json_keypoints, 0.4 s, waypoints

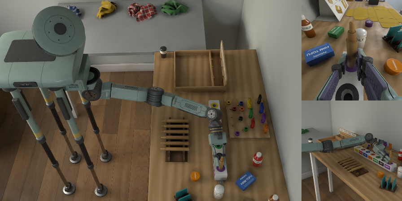R 922 -405 88, 10 -87 -48, -99 -11 0, 19. Base. Camera 718 -1300 1680, -8 63 -77, 100 4 -7
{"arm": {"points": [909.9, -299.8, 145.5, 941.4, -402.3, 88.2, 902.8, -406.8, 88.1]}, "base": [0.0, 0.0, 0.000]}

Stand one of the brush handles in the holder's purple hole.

{"arm": {"points": [910.0, -300.0, 145.8, 947.8, -401.6, 88.1, 896.1, -407.5, 88.1]}, "base": [-0.1, -0.2, 0.000]}
